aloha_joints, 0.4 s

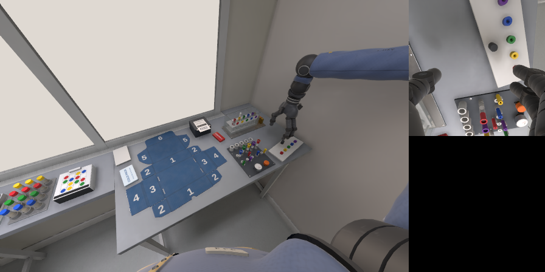R joints 125 62 -137 102 -74 16 -61, 680 -551 113, -7 5 -100, -99 -9 7, 113, tips 0 -69 177, 15 67 178, -15 67 178. Torso joints 750. Base. Camera 137 -20 668, 70 -10 -71, -14 -99 0
[2.174, 1.090, -2.384, 1.778, -1.289, 0.283, -1.056, 0.74, 0.000, -0.069, 0.177, 0.015, 0.067, 0.178, -0.015, 0.067, 0.178, 0.750, 0.000, 0.000, 0.000]

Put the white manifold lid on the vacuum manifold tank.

[2.150, 1.271, -2.349, 1.878, -1.316, 0.090, -1.463, 0.74, 0.000, -0.069, 0.177, 0.015, 0.067, 0.178, -0.015, 0.068, 0.178, 0.749, 0.000, 0.000, 0.000]
